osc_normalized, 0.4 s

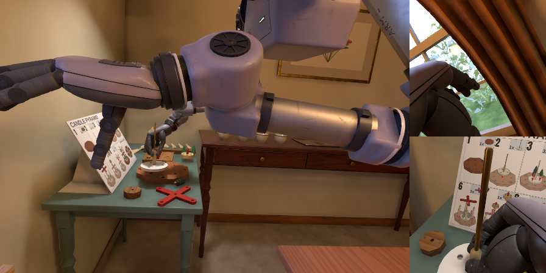R 378 -325 130, -4 52 -85, 100 7 0, 7, tips 15 34 124, 21 56 126, 5 58 125, -12 42 57, -28 39 51. L 388 334 342, 61 -2 -79, -77 -26 -58, 96, tips 15 12 123, 26 -105 124, 5 -106 125, -16 -106 122, -40 -102 103. Base. Camera 225 601 406, -6 -98 -20, -100 4 7

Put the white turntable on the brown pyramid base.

[-0.148, -0.465, -0.007, -0.061, -0.008, 0.047, 1.00, 0.000, 0.000, 0.000, 0.000, 0.000, 0.000, 0.000, 0.000, 0.000, 0.000, 0.000, 0.000, 0.000, 0.000, 0.000, 0.000, 0.000, 0.000, 0.000, 0.000, 0.000, -1.00, 0.000, 0.000, 0.000, 0.000, 0.000, 0.000, 0.000, 0.000, 0.000, 0.000, 0.000, 0.000, 0.000, 0.000, 0.000, 0.000, 0.000, 0.000]
